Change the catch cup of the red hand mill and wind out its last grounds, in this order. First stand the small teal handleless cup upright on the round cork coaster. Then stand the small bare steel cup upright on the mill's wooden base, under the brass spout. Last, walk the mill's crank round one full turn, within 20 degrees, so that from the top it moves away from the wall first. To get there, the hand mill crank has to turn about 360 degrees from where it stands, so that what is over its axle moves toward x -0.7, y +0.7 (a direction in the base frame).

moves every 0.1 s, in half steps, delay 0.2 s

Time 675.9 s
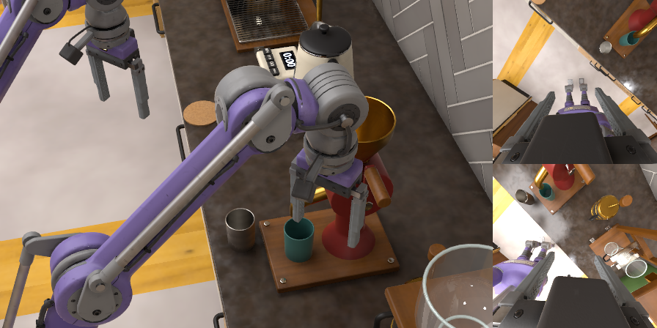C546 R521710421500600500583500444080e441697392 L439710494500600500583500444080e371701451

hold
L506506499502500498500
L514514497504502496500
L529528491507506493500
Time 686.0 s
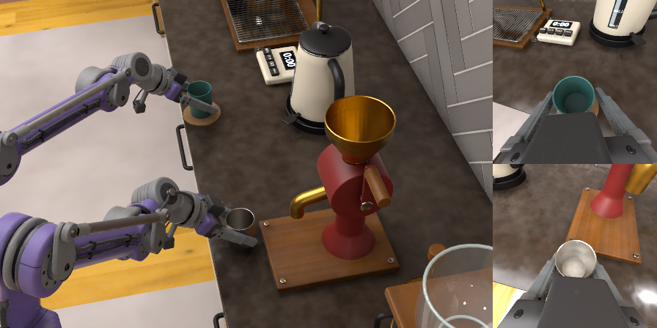C546 R490796492566571525535500406056e420693400 L466795596561571536551500414080e374730487

R509460493 L462456478
R524472483 L453444471
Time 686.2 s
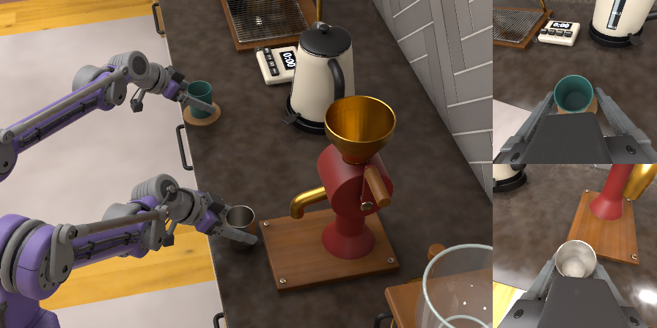C546 R491793492566571525535500406056e419693399 L464792595561571536551500414080e373728486

R540488478 L444438468
R534498482 L442434466
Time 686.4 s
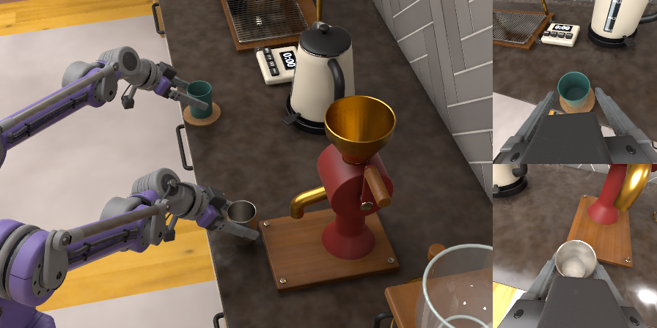C546 R492789491566571525535500406056e418692396 L459787592561570536551500414080e370722483

R521500488 L444436468
R509498493 L451442471
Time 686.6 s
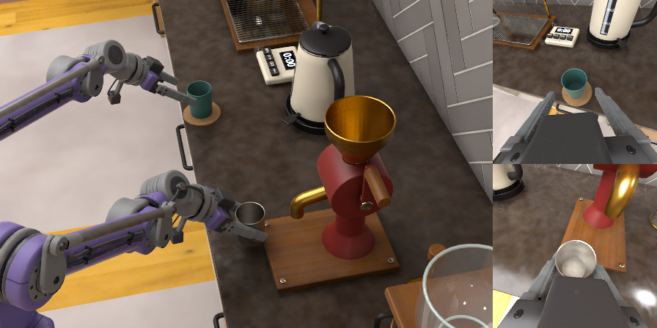C546 R497788489566571525535500406056e418691395 L453779589561571536551500414080e366715479

L459450476
R500500500 L472466483
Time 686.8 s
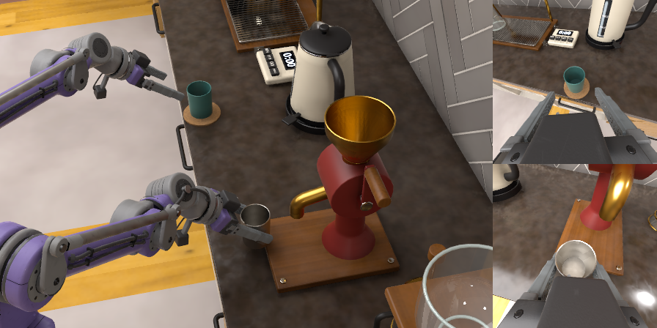C546 R499788488566571525535500406056e418691394 L446772585561571536551500414080e361709473

L483482490
L491492495
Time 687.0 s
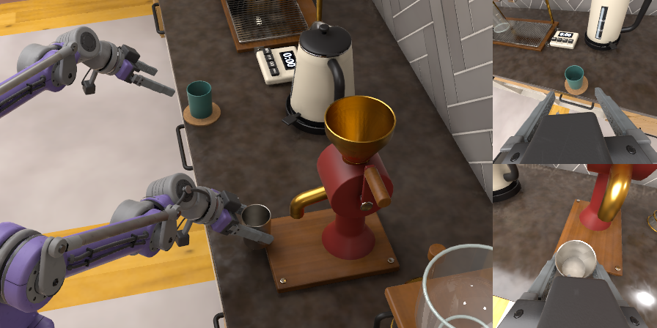C546 R499788487566571525535500406056e418691394 L442767582561571536551500414080e358705469

hold
hold
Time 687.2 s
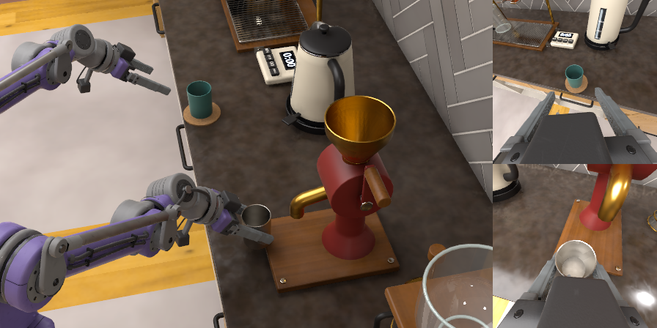C546 R499788488566571525535500406056e418691394 L441766582561571536551500414080e357703467

hold
R512500499500494500500
R528500497500486500500
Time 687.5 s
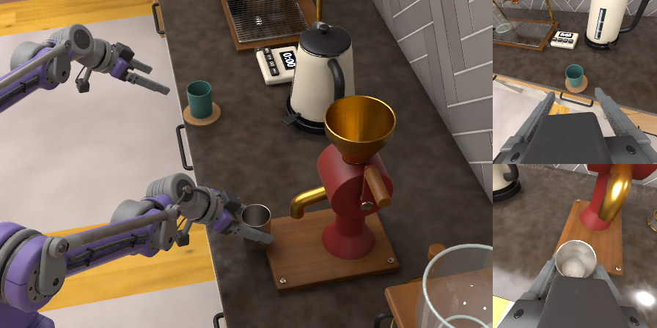C546 R499788488566571525535500406056e418691394 L441766581561571536551500414080e357703467

R548500495500476500500
R561500492500466500500
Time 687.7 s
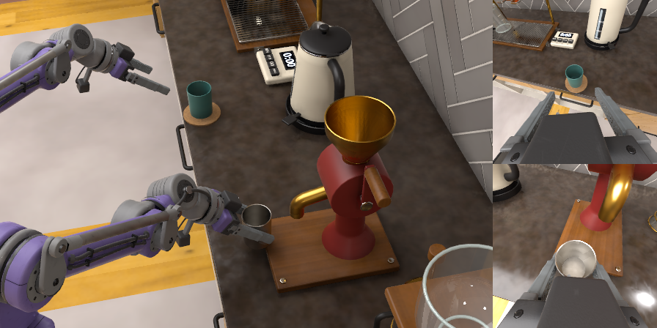C546 R500788488565571526537500407056e419691394 L441766582561571536551500414080e357703467

R565502491500464500500
R563504491500466500500
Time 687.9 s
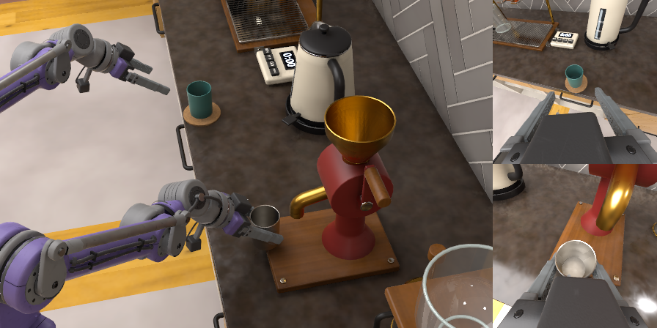C546 R505788487563571532545500411056e419691394 L441766581561571536551500414080e357703467

R542510494500478498500
R518518496
